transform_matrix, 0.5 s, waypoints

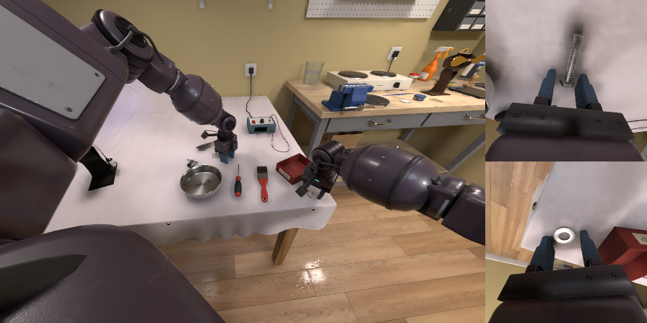R 725 88 16, 12 0 -99, 0 100 0, 45. L 667 457 15, -1 0 -100, 99 13 -1, 36. Camera 272 53 473, 59 47 -65, 63 -78 0
right matrix: -0.993 0.004 0.119 0.725 0.003 1.000 -0.001 0.088 -0.119 -0.001 -0.993 0.016; gripper: 0.045
left matrix: -0.127 0.992 -0.010 0.667 0.992 0.127 -0.005 0.457 -0.004 -0.010 -1.000 0.015; gripper: 0.036

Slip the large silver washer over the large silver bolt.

right matrix: -0.993 0.004 0.119 0.725 0.004 1.000 -0.001 0.088 -0.119 0.000 -0.993 0.012
left matrix: -0.128 0.992 -0.010 0.667 0.992 0.128 -0.006 0.457 -0.004 -0.010 -1.000 0.015
